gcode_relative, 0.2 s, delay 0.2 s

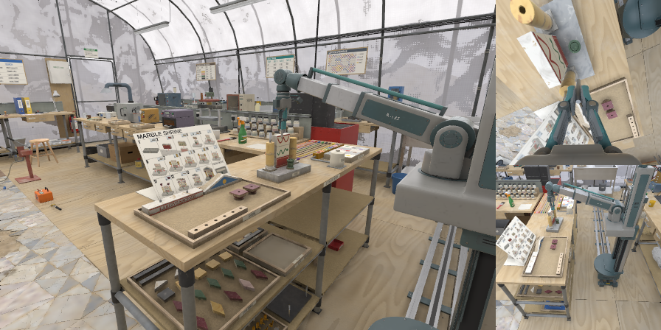R 717 -1 1126, 0 0 -100, -92 40 0, 9. Base. Camera -16 1086 1294, 64 -72 -27, -75 -66 0

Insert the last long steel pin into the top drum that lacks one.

G91 G1 X9.2 Y-43.7 Z9.5 A0.3 B0.1 C4.7 S0.0
